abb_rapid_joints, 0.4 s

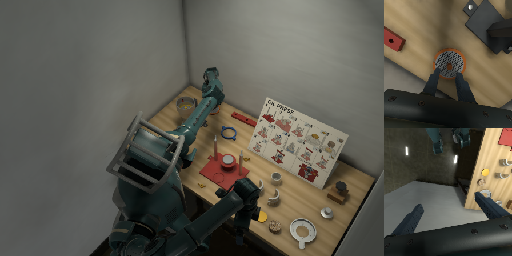R joints 146 21 -114 82 -39 98 -126, 406 -91 1203, 0 0 -100, 0 100 0, 110. L joints 120 68 102 51 -126 -68 -17, 54 794 843, 0 0 -100, -100 -5 0, 34. Torso joints 335. Base. Camera 476 -641 2307, -24 62 -75, 95 30 -6
T_ROB_R: MoveAbsJ [146.3,20.6,-114.3,82.1,-39.3,98.4,-126.4], vmax, fine, tool0;
T_ROB_R: g_MoveTo 110.0;
T_ROB_L: MoveAbsJ [120.1,68.1,102.5,51.0,-126.2,-67.7,-17.3], vmax, fine, tool0;
T_ROB_L: g_MoveTo 33.6;
Set_torso [334.7];
Set_base [0.0,0.0,0.0];

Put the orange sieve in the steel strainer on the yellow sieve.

T_ROB_L: MoveAbsJ [119.1,68.9,104.5,50.7,-126.6,-66.6,-17.2], vmax, fine, tool0;
Set_base [0.0,-0.2,0.0];
